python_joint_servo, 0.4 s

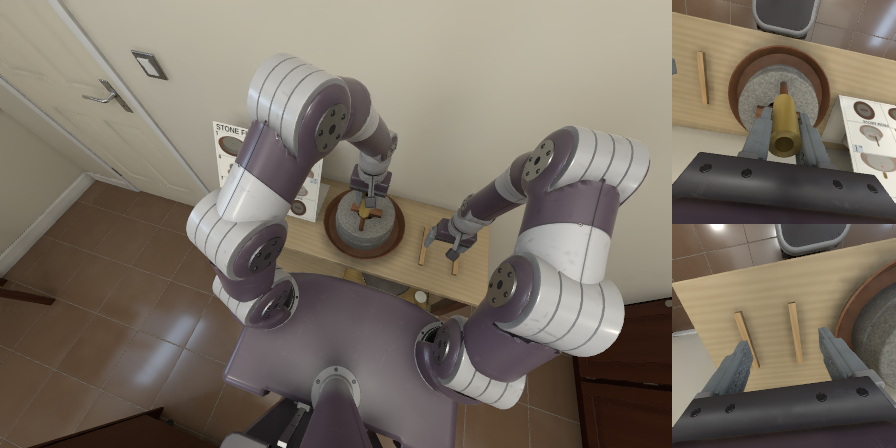R joints 3 24 34 107 0 15 -4, 384 -208 157, 1 0 -100, -1 100 0, 83. L joints -22 14 26 102 0 39 22, 396 52 274, 0 0 -100, 0 100 0, 31. Torso joints 831. Base. Head 17 62. Camera 4 19 867, 44 14 -88, 30 -95 0
right.servo_j([0.059, 0.418, 0.599, 1.860, -0.004, 0.257, -0.064])
right.gripper.move(0.083)
left.servo_j([-0.389, 0.238, 0.458, 1.773, 0.000, 0.673, 0.385])
left.gripper.move(0.031)
torso.move(0.831)
base.move(0.000, 0.000, 0.000)
head.move(0.304, 1.085)

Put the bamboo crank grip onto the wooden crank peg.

left.servo_j([-0.388, 0.335, 0.529, 1.753, 0.000, 0.525, 0.385])
left.gripper.move(0.000)
